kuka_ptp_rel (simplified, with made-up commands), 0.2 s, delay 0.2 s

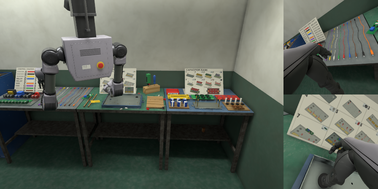R joints 6 -2 74 -35 -42 61, 547 -304 815, 24 5 -97, 75 -64 15, 47, tips 15 4 124, 24 88 126, 5 44 74, -11 40 66, -27 38 60. L joints 2 12 125 9 -90 7, 460 309 1008, 0 0 -100, -100 0 0, 96, tips 15 12 123, 26 -105 124, 5 -106 125, -16 -106 122, -40 -102 103. Torso joints 552. Base. Camera -1214 203 1599, 82 -40 -40, -44 -90 -1

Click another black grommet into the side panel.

R: PTP_REL {A1 -0.25, A2 0.40, A3 1.04, A4 3.44, A5 0.90, A6 -4.21}
R: GRIP(45.3)
L: PTP_REL {A1 0.02, A2 -0.06, A3 -0.01, A4 -0.04, A5 0.00, A6 -0.03}
